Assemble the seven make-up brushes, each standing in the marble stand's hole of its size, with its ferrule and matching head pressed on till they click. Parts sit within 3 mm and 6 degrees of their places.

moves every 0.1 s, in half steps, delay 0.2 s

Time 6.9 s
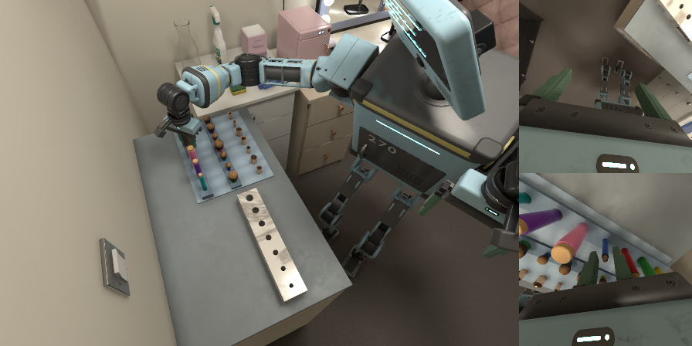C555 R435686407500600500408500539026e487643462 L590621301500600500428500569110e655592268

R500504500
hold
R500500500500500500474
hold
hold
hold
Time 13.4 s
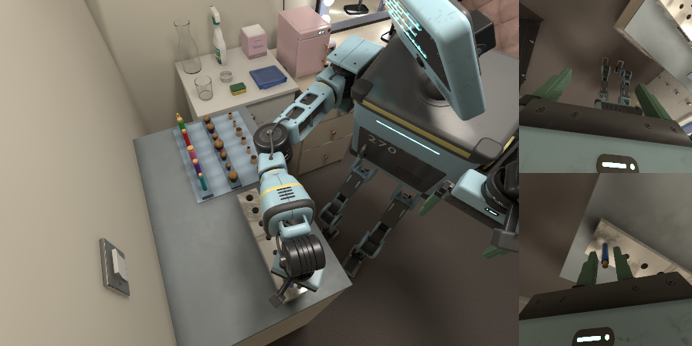C555 R521687292500600500408500539028e507638369 L590621301500600500428500569110e655592268

hold
hold
R500480500
R500458500
R500436502
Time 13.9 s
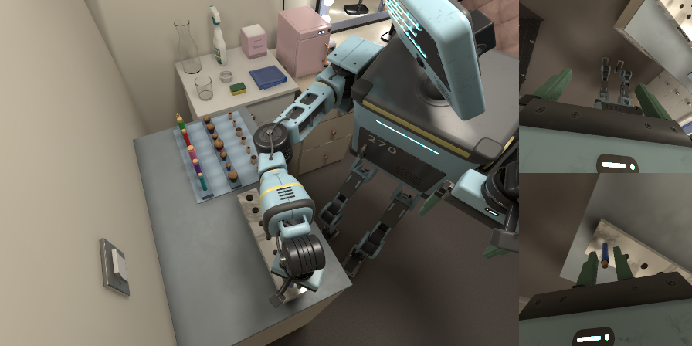C555 R521687292500600500408500539028e507638369 L590621301500600500428500569110e655592268

R495428510e491458505
R482434536
R468452563
R457470584e436494574
R452482594e435482588
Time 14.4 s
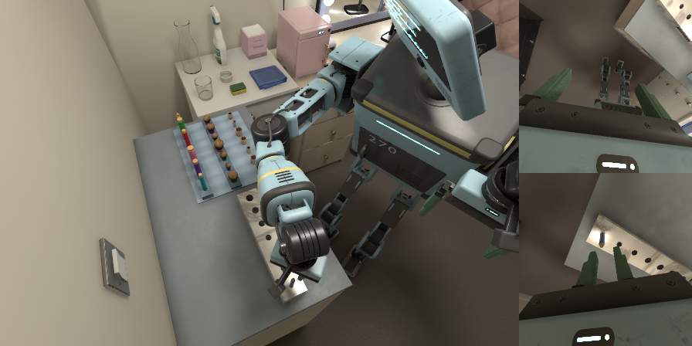C555 R519671296499600500408500539028e504630371 L590621301500600500428500569110e655592268

R450490598e440484595
R452490598e448494595
R452496598e456504596
R450494598e464504595
R450492598e470502602
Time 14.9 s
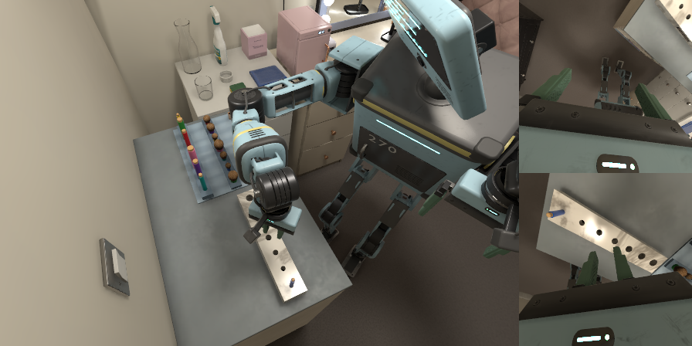C555 R507666321499600500408500539028e487627395 L590621301500600500428500569110e655592268

R452494598500500498500
R452492598
R450492598
R448494595
R446494595
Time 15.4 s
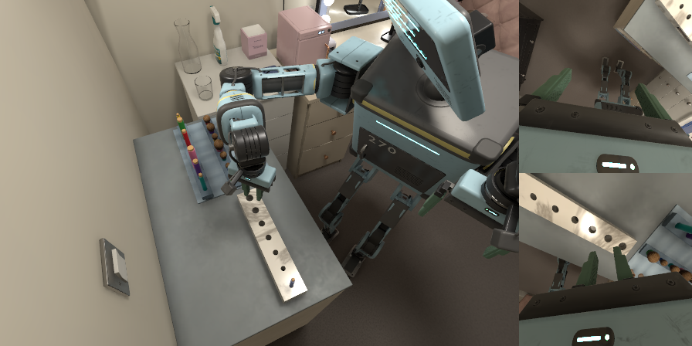C555 R493664347500600499408500539028e480628422 L590621301500600500428500569110e655592268

R444496595e511496594
R443500593e517492594
R439500592
R435502588
R431506586
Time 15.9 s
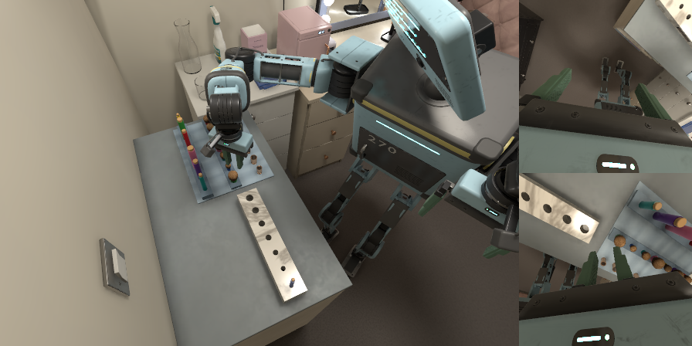C555 R478663373500600499408500539028e482628449 L590621301500600500428500569110e655592268

R431506584
R429506585
R429508583
R427508583
R429508583
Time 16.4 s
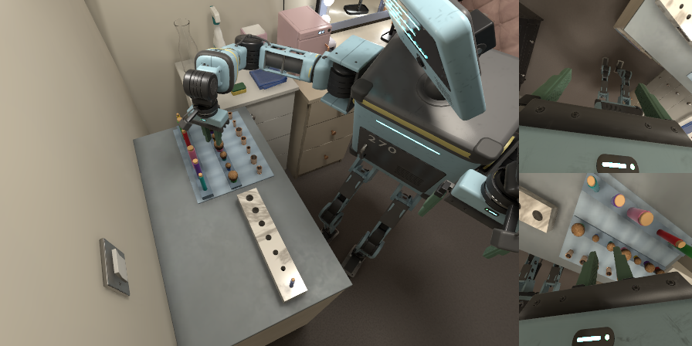C555 R459664397501600500408501539028e488628466 L590621301500600500428500569110e655592268

R429508583
R430506581
R430506579
R428508581
R430508581
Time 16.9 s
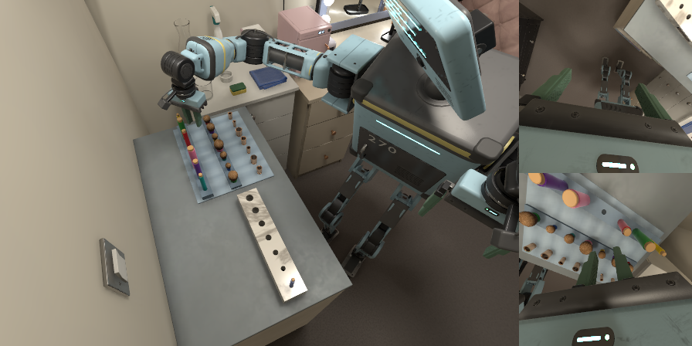C555 R439666419501600500408501539028e492628474 L590621301500600500428500569110e655592268

R434508578
R448506559
R464504539e493494487
R482500518
hold
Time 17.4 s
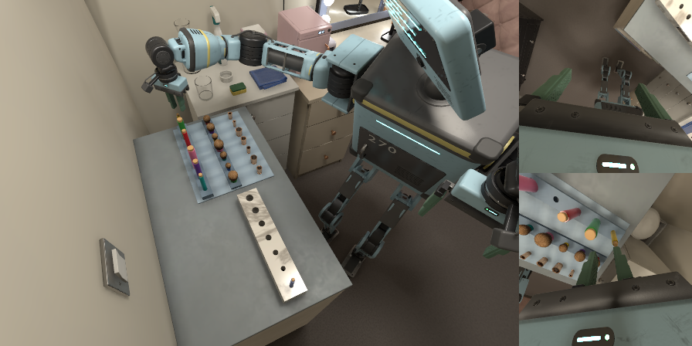C555 R421668440501600499408501539028e490628471 L590621301500600500428500569110e655592268

hold
hold
R496514498
R496528498
R496546498
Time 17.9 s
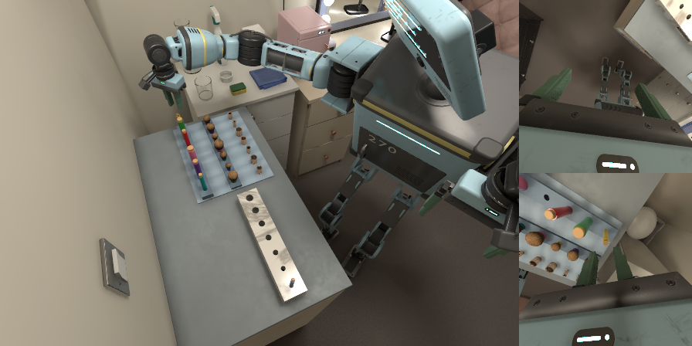C555 R419668442500600500408500539028e490628470 L590621301500600500428500569110e655592268

R498558498
R498560500
R500552500500500502500
R500538500
R500522500
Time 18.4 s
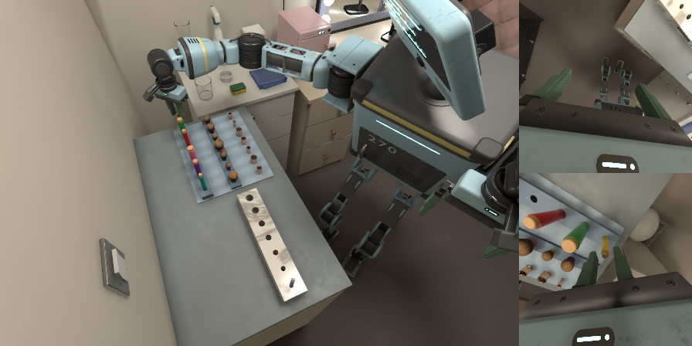C555 R418681442501600500408501539028e490630470 L590621301500600500428500569110e655592268

R500510500
hold
hold
R500500500500500500472
hold
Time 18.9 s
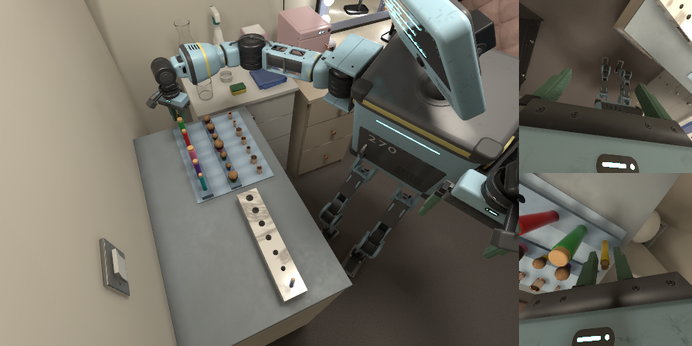C555 R418687442500600500408500539028e490631471 L590621301500600500428500569110e655592268

hold
hold
hold
hold
R500480500
R500458500
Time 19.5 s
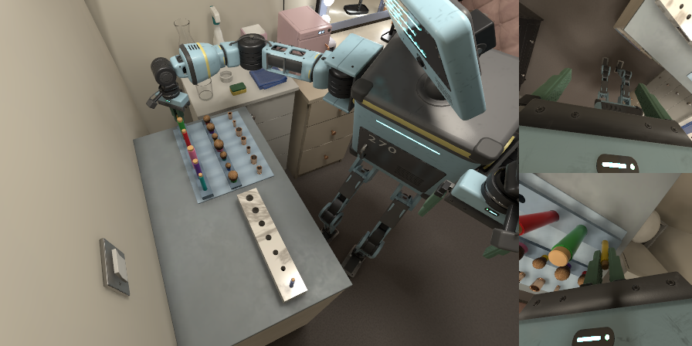C555 R418687442500600500408500539012e490631471 L590621301500600500428500569110e655592268

R504430500
R512412499
R528408499
R547420495
R560448482
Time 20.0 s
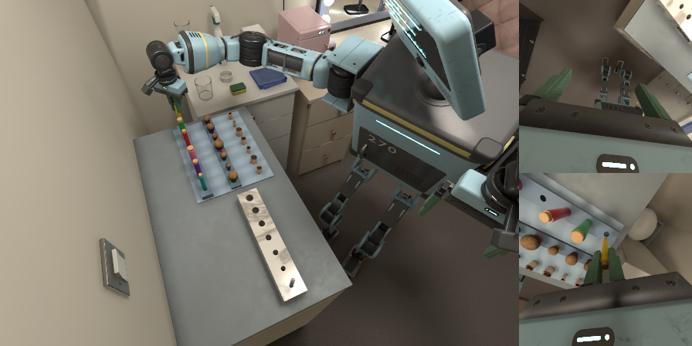C555 R420670441499600500408500539012e491629471 L590621301500600500428500569110e655592268

R568472465
R568492440
R566502420
R561508410
R558512405498500498500
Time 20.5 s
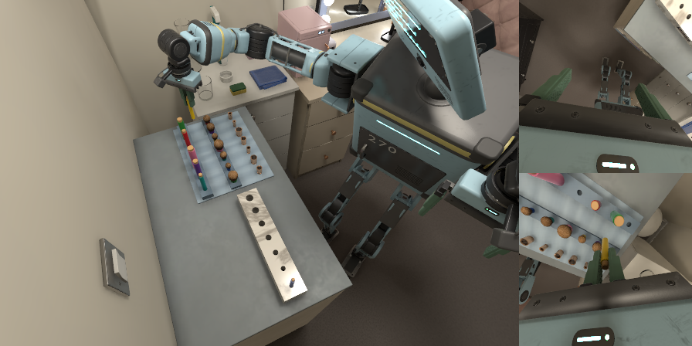C555 R437660432499600500408499539012e496627479 L590621301500600500428500569110e655592268

R556514405
R555512407e477500468
R553512407e476498461
R554510405
R555512407
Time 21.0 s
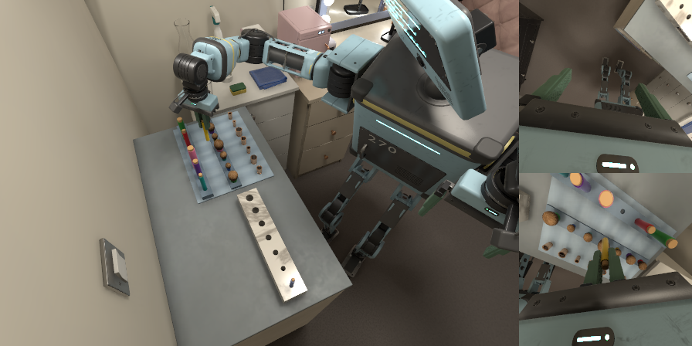C555 R453663407499600500408499539012e492628473 L590621301500600500428500569110e655592268

R555510409
R553512409
R553512407
R553512407e477500423
R553510409
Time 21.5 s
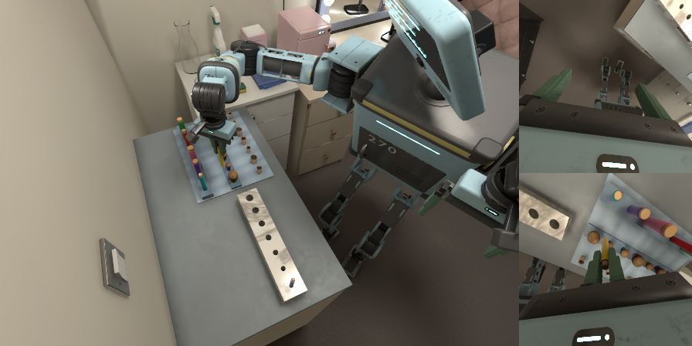C555 R468666382500600500408500539012e484629458 L590621301500600500428500569110e655592268

R555510407
R555512409
R553512409
R553512409e501500408
R555512409
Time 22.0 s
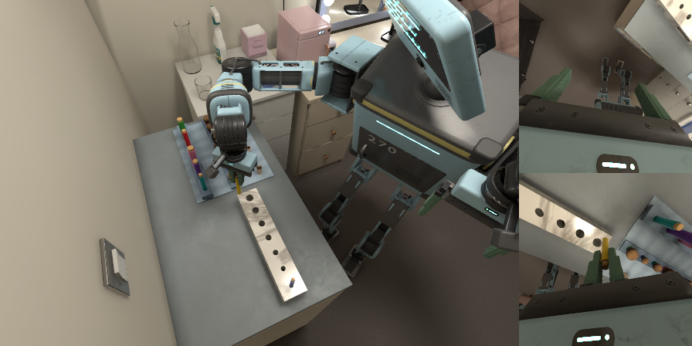C555 R484669357500600500408500539012e480630435 L590621301500600500428500569110e655592268

R553510409500500500500
R553514407
R553510407
R555510409e529498408
R555510409e537496407
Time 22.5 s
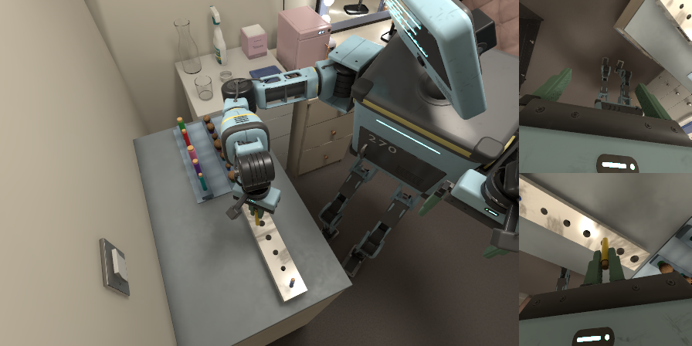C555 R499672332500600501408500539012e482631409 L590621301500600500428500569110e655592268

R553510411e543498412
R551508415e546498418
R539510434e540500438
R527504454
R512502479
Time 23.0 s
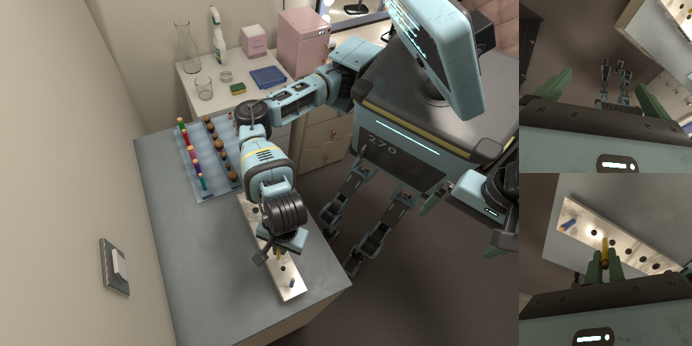C555 R513675308500600501408500539012e493631384 L590622301500600500428500569110e655592268

hold
hold
hold
R500504500
R500510500
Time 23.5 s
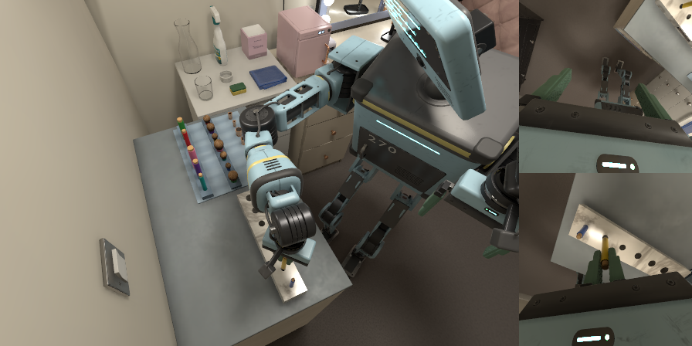C555 R516675304500600500408500539012e497631378 L590621301500600500428500569110e655592268

R500518500
R500524502
R500532502
R500538500
R500534500
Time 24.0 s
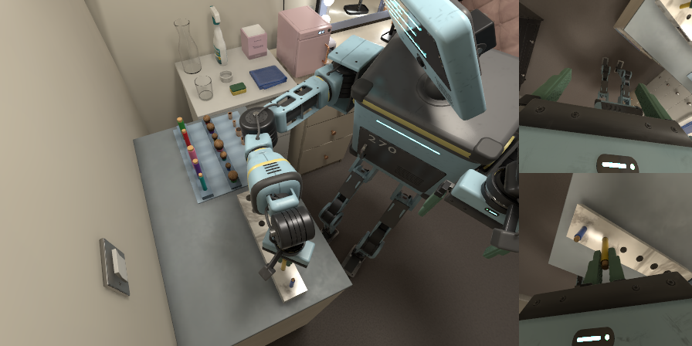C555 R516680304500600500408500539012e497633379 L590621301500600500428500569110e655592268

R500524500
R500512500
hold
hold
R500500500500500500518
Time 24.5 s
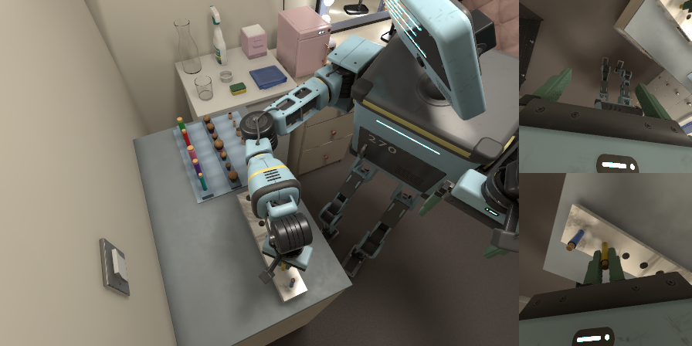C555 R516686304500600500408500539012e497637379 L590621301500600500428500569110e655592268

hold
hold
hold
hold
hold
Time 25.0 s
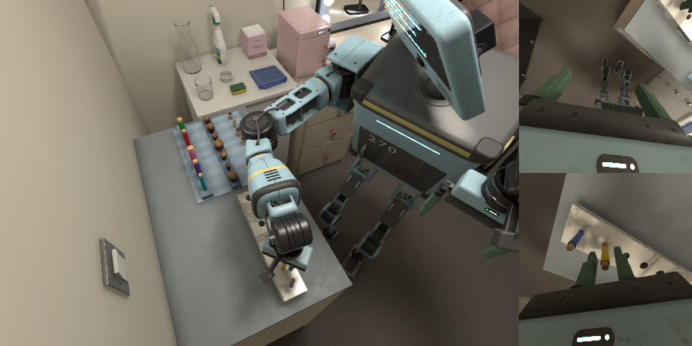C555 R516686304500600500408500539030e497637379 L590621301500600500428500569110e655592268

hold
R500482500
R500460500
R498438500
R495428506e496458502
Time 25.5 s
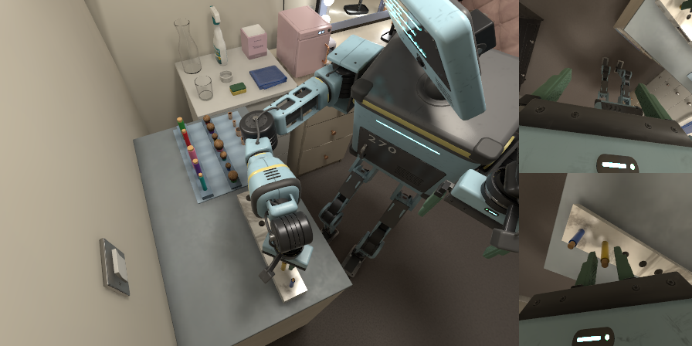C555 R516683304500600500408500539030e497636379 L590621301500600500428500569110e655592268

R480442522
R462468540
R442486559
R431494571
R426500577
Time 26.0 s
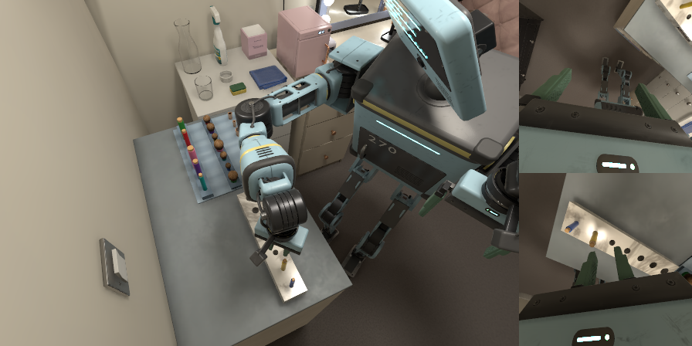C555 R510670310500600500408500539030e494629383 L590621301500600500428500569110e655592268

R426502577e464500583
R428500577e470496581
R426500577e476498582
R426500579
R426502577
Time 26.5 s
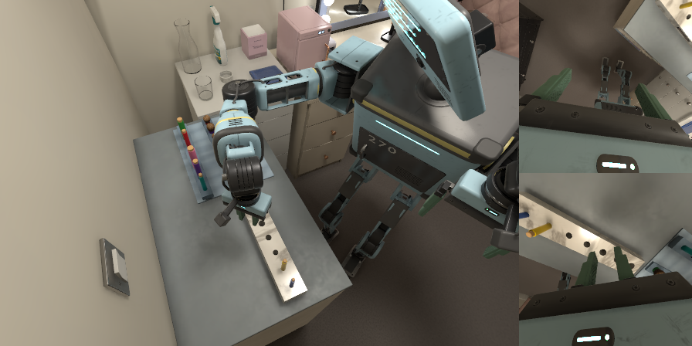C555 R489669331500600500408500539030e483629405 L590621301500600500428500569110e655592268

R426500577
R426500577
R426500577
R426500577e500494564
R428500575e502492559
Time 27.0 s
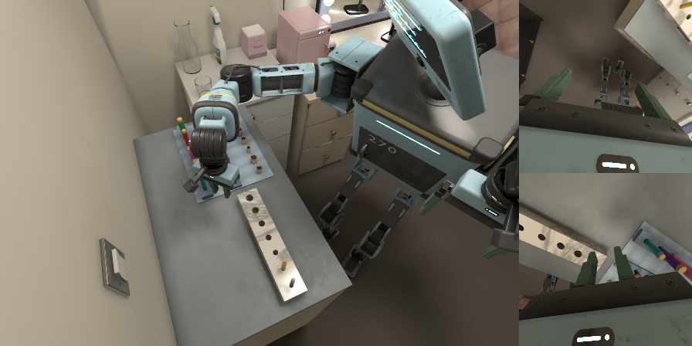C555 R469670352500600500408500539030e480630426 L590621301500600500428500569110e655592268

R433498572
R448498555
R464502537
R482500518
R493500505
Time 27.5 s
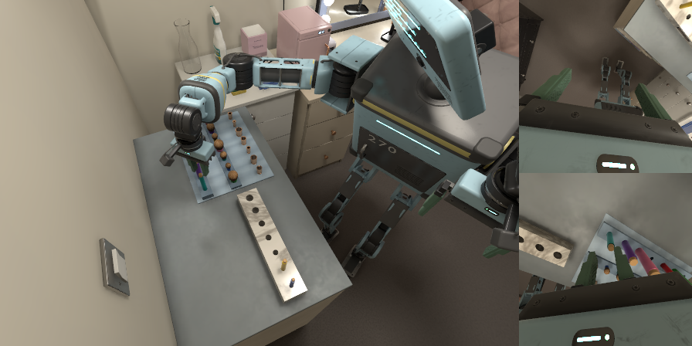C555 R452670369500600500408500539030e480629440 L590621301500600500428500569110e655592268

R500500500
hold
R500504500
R502518500
R504536500
R504558500
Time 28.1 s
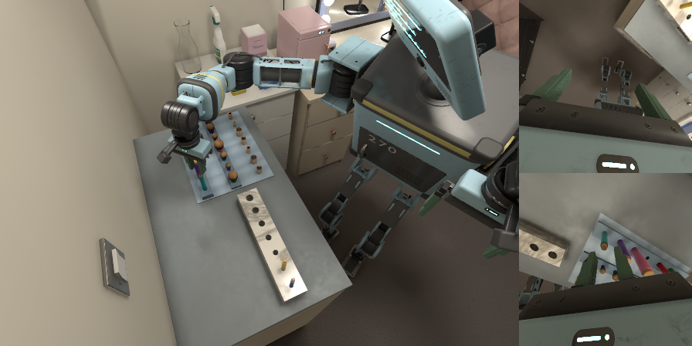C555 R450670371500600500408500539030e480630441 L590621301500600500428500569110e655592268

R502568500
R500556500
R500534500
R500514500
hold
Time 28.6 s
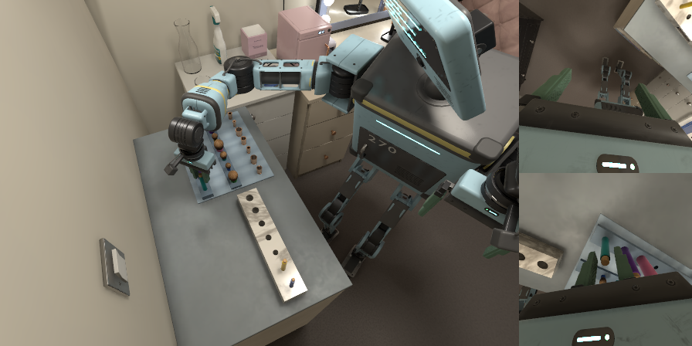C555 R451684371500600500408500539030e481635442 L590621301500600500428500569110e655592268

R500500500
R500500500500500500470
hold
hold
hold
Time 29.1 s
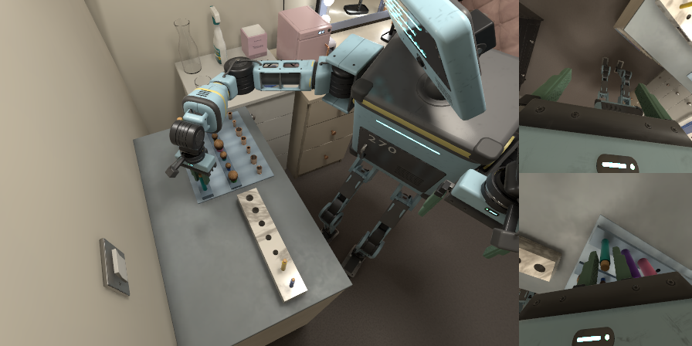C555 R451686371500600500408500539019e481635443 L590621301500600500428500569110e655592268

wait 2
R500480500
R500454498e498478498
R504424496
R509408495
R518420486
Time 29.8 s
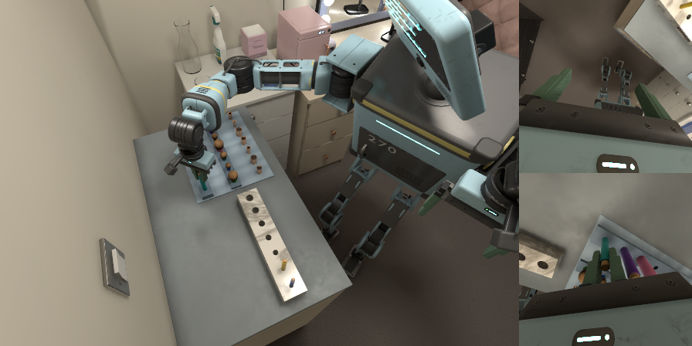C555 R451681371500600500408500539014e481633442 L590621301500600500428500569110e655592268

R527448473
R545478454
R562502440e498498464
R575514429e498500456
R580514424
